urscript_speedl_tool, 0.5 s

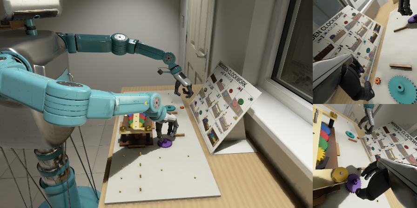R 34 507 711, 0 100 0, 72 0 69, 37, tips 15 21 124, 24 73 125, 6 72 125. L 140 493 1048, -1 100 0, -81 -1 59, 18, tips 17 -24 107, 17 -70 108, 6 -44 74. Base. Camera 564, 0 45 89, 100 1 0

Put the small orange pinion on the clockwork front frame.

speedl(in_tool([0.000, 0.000, 0.000, 0.00, 0.00, 0.00]), a=5) # right
rq_move(155) # right
set_thumb([0.000, 0.000, 0.000]) # right
set_index([0.000, 0.000, 0.000]) # right
set_middle([0.000, 0.000, 0.000]) # right
speedl(in_tool([0.002, -0.002, 0.024, 0.00, 0.00, 0.00]), a=5) # left
rq_move(207) # left
set_thumb([0.000, 0.000, 0.000]) # left
set_index([0.000, 0.000, 0.000]) # left
set_middle([0.000, 0.000, 0.000]) # left
set_base([0.000, 0.000, 0.000])
